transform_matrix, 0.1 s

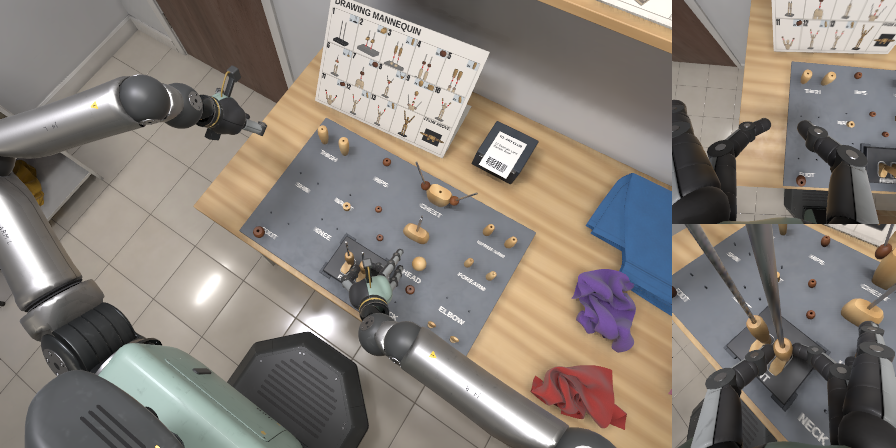R 475 -34 97, 52 48 -71, 70 -72 2, 17, tips 0 -19 144, 23 87 141, 0 16 146, -23 82 144. L 595 342 263, 50 0 -86, -1 -100 0, 30, tips 0 25 145, 23 -102 129, 0 -23 147, -23 -103 129. Base. Camera 304 -163 1049, 22 25 -94, 55 -83 -9
right matrix: 0.498 0.697 0.516 0.475 0.508 -0.717 0.478 -0.034 0.703 0.025 -0.711 0.097; gripper: 0.017; thumb: 0.000 -0.019 0.144; index: 0.023 0.087 0.141; middle: 0.000 0.016 0.146; ring: -0.023 0.082 0.144
left matrix: 0.865 -0.006 0.502 0.595 -0.006 -1.000 -0.001 0.342 0.502 -0.002 -0.865 0.263; gripper: 0.030; thumb: 0.000 0.025 0.145; index: 0.023 -0.102 0.129; middle: 0.000 -0.023 0.147; ring: -0.023 -0.103 0.129
base: 0.000 0.000 0.000

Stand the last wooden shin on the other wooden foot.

right matrix: 0.498 0.697 0.516 0.475 0.508 -0.717 0.478 -0.034 0.703 0.024 -0.711 0.097; thumb: 0.000 -0.020 0.144; middle: 0.000 0.016 0.145
left index: 0.023 -0.103 0.130; ring: -0.023 -0.102 0.130
